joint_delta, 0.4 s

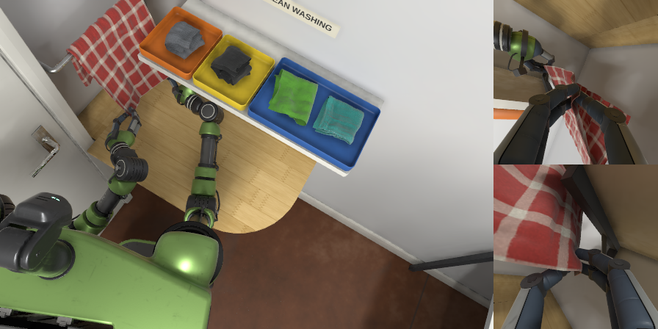R joints -5 25 82 70 -62 -17, 779 -14 215, 81 50 30, 25 -76 60, 0, tips 0 -5 142, 12 7 145, -12 6 145. L joints -40 2 132 -71 -98 -38, 542 84 221, 98 3 -20, -8 96 -28, 0, tips 0 5 147, 12 -4 148, -12 -5 147. Torso joints 508. Base. Camera 7 -268 1284, 37 -5 -93, 14 -98 11

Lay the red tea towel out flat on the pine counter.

R623450625469336542500t500509496i500491496m500492497 L383524518595436571500t500481490i500515493m500514493 B500500500
